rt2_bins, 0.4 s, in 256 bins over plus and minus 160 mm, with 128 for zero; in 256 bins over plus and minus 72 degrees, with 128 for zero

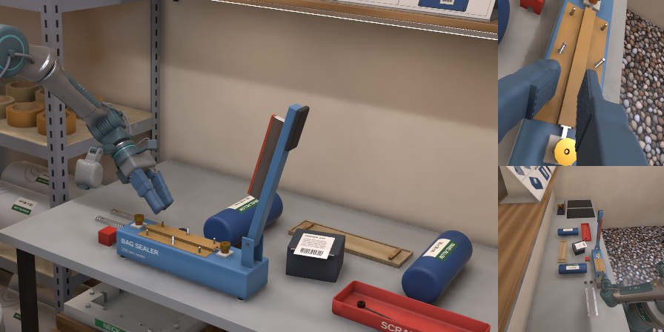R 436 -345 132, -31 -71 -63, -95 25 19, 21. Base. Camera -1102 -1032 854, 90 28 -34, 31 -95 4

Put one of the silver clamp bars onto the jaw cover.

0 172 190 117 128 127 128 196 128 128 128
